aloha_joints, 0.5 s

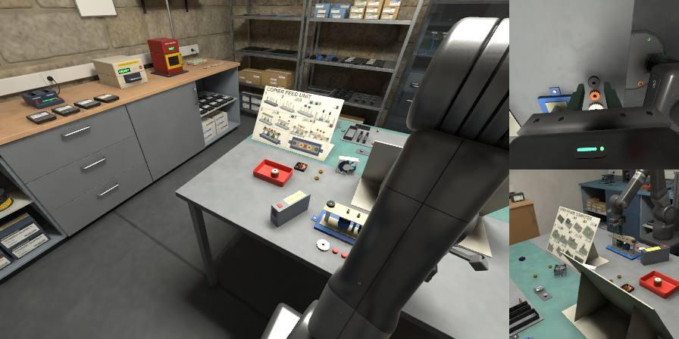R joints 12 23 114 0 44 -103, 370 -133 47, 0 0 -100, -100 -2 0, 36. Torso joints 419. Base. Camera -96 46 625, 67 42 -61, 53 -85 0
[0.213, 0.395, 1.986, 0.003, 0.764, -1.805, 0.33, 0.419, 0.000, 0.000, 0.000]

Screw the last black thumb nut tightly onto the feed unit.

[0.209, 0.462, 2.017, -0.006, 0.660, -1.782, 0.00, 0.419, 0.000, 0.000, 0.000]
